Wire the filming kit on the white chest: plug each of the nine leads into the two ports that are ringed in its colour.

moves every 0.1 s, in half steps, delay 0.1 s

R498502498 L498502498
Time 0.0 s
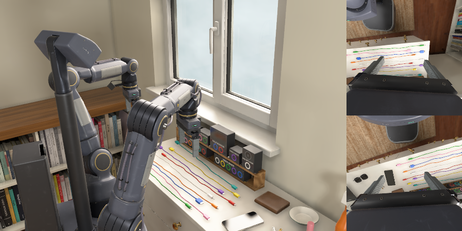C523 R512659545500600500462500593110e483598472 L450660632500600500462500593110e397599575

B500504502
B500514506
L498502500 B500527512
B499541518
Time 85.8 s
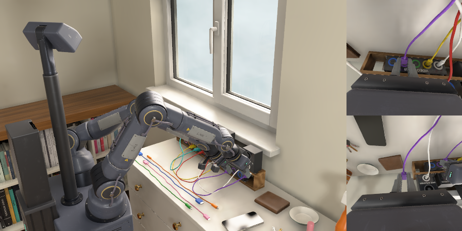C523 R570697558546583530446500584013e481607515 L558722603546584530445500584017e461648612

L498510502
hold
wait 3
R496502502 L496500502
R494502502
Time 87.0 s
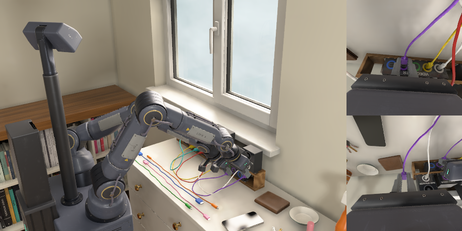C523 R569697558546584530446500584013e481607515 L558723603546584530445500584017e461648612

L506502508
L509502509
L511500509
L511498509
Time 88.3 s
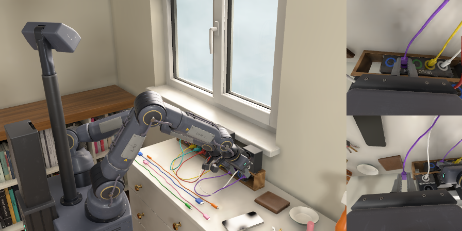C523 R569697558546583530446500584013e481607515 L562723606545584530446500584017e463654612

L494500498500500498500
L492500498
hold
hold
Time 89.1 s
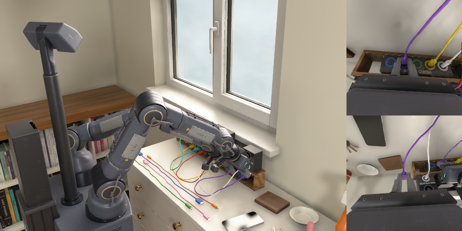C523 R569697558546584530446500584013e481607515 L562723606546584529446500584017e463652612

hold
L496500500
hold
hold
hold
L496500500500500500510
L496500500500500500507
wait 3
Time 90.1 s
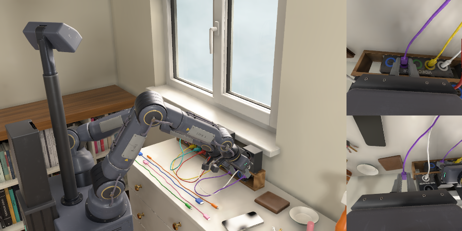C523 R569697558546584530446500584013e481607515 L562723606546584529446500584024e463652612

L490490497
L479474489
L471450484
L465432480500498500505
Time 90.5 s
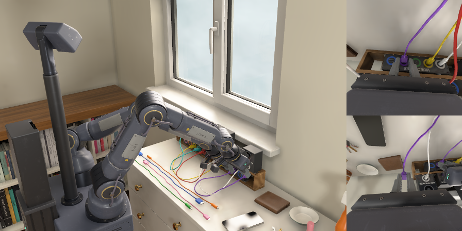C523 R569697558546584530446500584013e481607515 L558717604546584529446500584024e460646612

L457418485500496500500
L449416491498492500500
L435434514498482502500
L424468539500472502500
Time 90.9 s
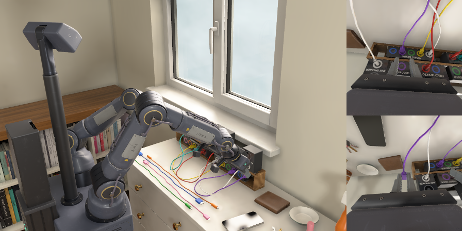C523 R569697558546584530446500584013e481607515 L550702602545584531442501582029e455635613

R491500513 L417490557500466500500e459448525
R480500529 L416498563500462500500e460454527
R463500556 L414498563500462500500e461458522
R453498577498500500500 L415498559500462500500
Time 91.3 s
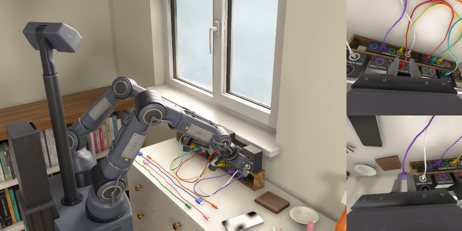C523 R566697564546584530446500584013e479606518 L531699615535584542422501562029e444621618

R442500592 L414500561500462502500
R442500594 L416500561500464502500
R448504595 L415500559500464500500
R458506599 L415500557500464500500
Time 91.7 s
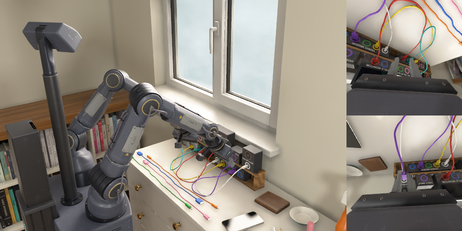C523 R554697584546584529446500584013e475604530 L513699628522584550408501539029e435614622

R480516597 L415498559500462502500
R509528586 L417498557500462502500
R526536563 L417500557500464500500
R526536536 L415500557500464500500e460480527
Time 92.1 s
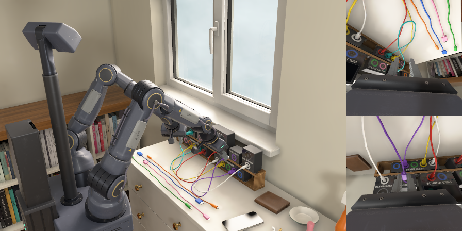C523 R555703602546584529446501584013e479608545 L496698640507584554401500513029e427608626

R517524515502498500500 L415498555500464500500e460482529
R506512504 L417498555500464500500
L417498555500464502500
L413500555500462502500
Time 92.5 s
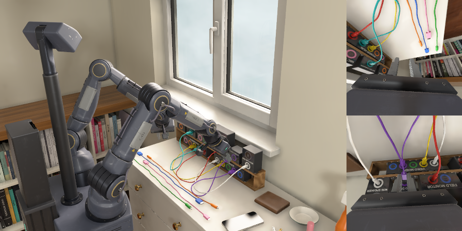C523 R557706604545584530445500584013e482610547 L478698652493584554401500486029e418605631

L417500553500462500500
R498500498 L417500555502462500500
L415500555500464500500
L419500551500466500500
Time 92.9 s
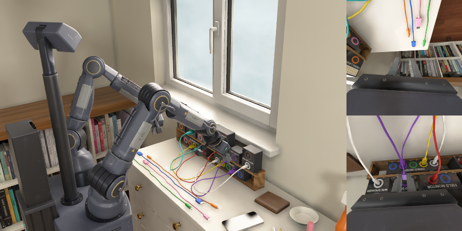C523 R557706604545584530445500584013e482610547 L461697664479584550408500460029e410602635

L431498544500470500500
L452500531500478502500
L471500516500488502500
hold
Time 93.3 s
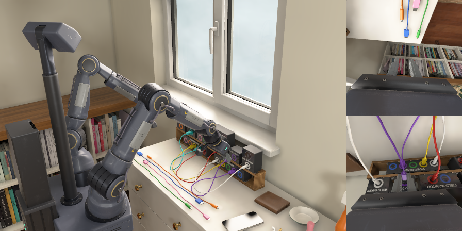C523 R557706604545584530445500584013e482610547 L450697671470584545416500445029e406602637

L496502500
hold
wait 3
R498500498 L500502496
hold
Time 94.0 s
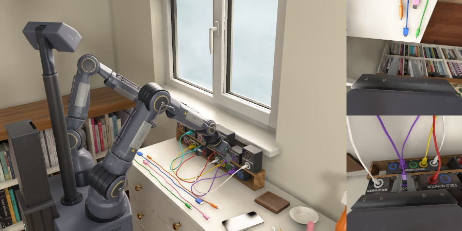C523 R557706604545584530445500584013e482610547 L449697671470584545416500445029e405602637

L500502498
hold
hold
R508500503
R516500507
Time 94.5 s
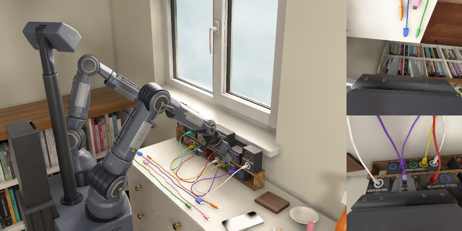C523 R557706604545584530445500584013e483610547 L450697671470584545416500445029e405602637

R514502507
R510502507
R508500507
R510498507502502498500
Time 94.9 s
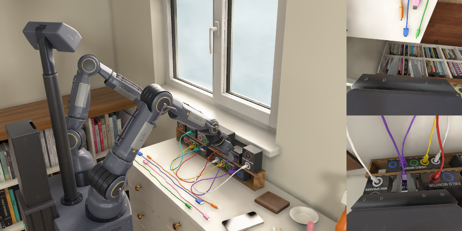C523 R560706605545584530445500584013e484612548 L450697671470584545416500445029e405602637

R515498509
R519498511504500496500
R523496513504500494500
R525496514
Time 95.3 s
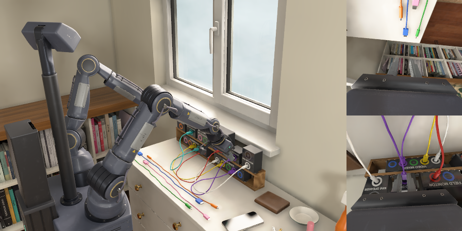C523 R561706606544585529445500584013e485613548 L449697671470584545416500445029e406602637

hold
R521496511505500492500
hold
hold
R508498503504500494500
